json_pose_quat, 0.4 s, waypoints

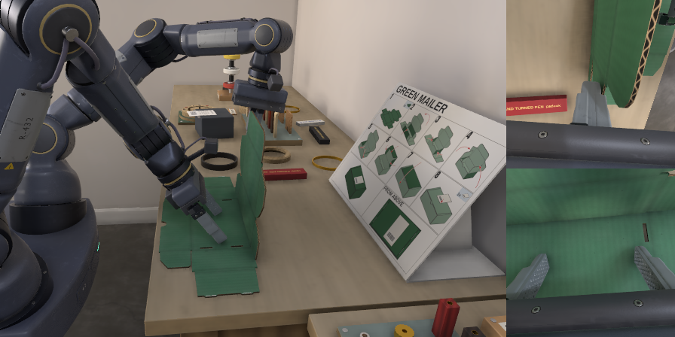R 434 -27 18, 57 -1 -82, -1 -100 0, 100. L 518 112 150, -17 0 -99, -99 1 17, 0. Base. Camera 372 -760 445, 16 91 -39, 99 -16 4
{"right": {"position": [0.434, -0.027, 0.018], "rotation": [0.003, 0.954, -0.003, 0.300], "gripper": 0.100}, "left": {"position": [0.518, 0.112, 0.150], "rotation": [0.061, 0.700, -0.709, -0.059], "gripper": 0.000}, "base": [0.000, 0.000, 0.000]}

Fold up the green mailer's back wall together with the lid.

{"right": {"position": [0.438, -0.030, 0.005], "rotation": [0.006, 0.994, -0.006, 0.105]}, "left": {"position": [0.570, 0.117, 0.171], "rotation": [-0.007, 0.702, -0.712, 0.010]}}
